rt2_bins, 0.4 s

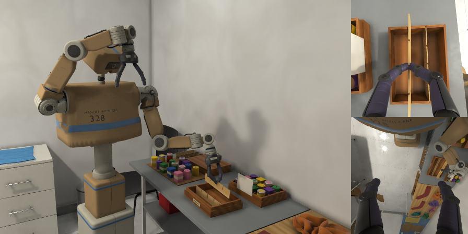R 238 58 649, 14 0 -99, 0 100 0, 126, tips 0 -74 146, 0 74 147. L 439 462 114, 40 -7 -91, -17 -98 0, 0, tips 0 5 145, 0 -7 146. Base. Camera 1473 -618 781, -78 59 -21, 61 80 1

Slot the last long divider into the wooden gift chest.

0 128 128 128 128 128 128 0 128 128 128 128 128 128 128 128 124 128 128 128 255 128 128 128 128 128 128 128 128 128
